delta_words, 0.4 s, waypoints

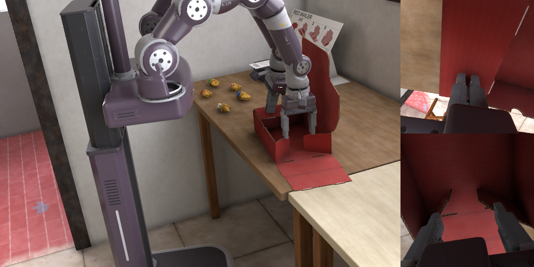R 239 670 1349, 0 100 1, 99 0 13, 76. L 173 658 1530, -22 97 11, 14 14 -98, 7. Base. Camera 754, -5 43 90, 99 11 0

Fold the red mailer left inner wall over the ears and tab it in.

R left 1 down 5 tipleft 1 open 1 L left 1 up 2 away 23 tipnear 1 open 59 B500500500
